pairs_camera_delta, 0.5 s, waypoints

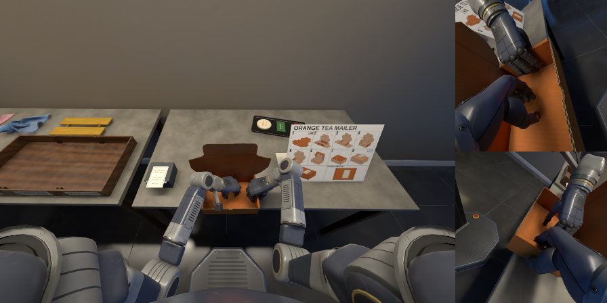R 134 227 716, 4 70 71, -100 4 1, 4, tips 14 40 123, 21 59 127, 4 60 128, -14 58 118, -30 63 113. L 17 213 735, 0 62 79, -93 29 -23, 29, tips 15 -24 125, 21 -68 126, 3 -69 125, -12 -71 121, -28 -72 109. Base. Head 0 52. Camera 1525, 0 -62 -78

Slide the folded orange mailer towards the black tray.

R: position x=+0 y=-2 z=-3 rotation rx=+10.0 ry=+0.4 rz=+0.0 grip=-4 thumb thumb_x=+5 thumb_y=+24 thumb_z=-11 index index_x=-1 index_y=-7 index_z=-2 middle middle_x=+0 middle_y=-6 middle_z=-3 ring ring_x=+2 ring_y=-11 ring_z=-5 little little_x=+0 little_y=+1 little_z=+0 | L: position x=-21 y=-41 z=-71 rotation rx=+2.9 ry=+3.9 rz=-6.3 grip=+1 thumb thumb_x=+0 thumb_y=+0 thumb_z=+0 index index_x=+0 index_y=-1 index_z=+0 middle middle_x=+0 middle_y=+0 middle_z=+0 ring ring_x=+0 ring_y=-1 ring_z=+0 little little_x=+0 little_y=+0 little_z=+0 | base forward=+0 left=+0 turn_left=+0.0
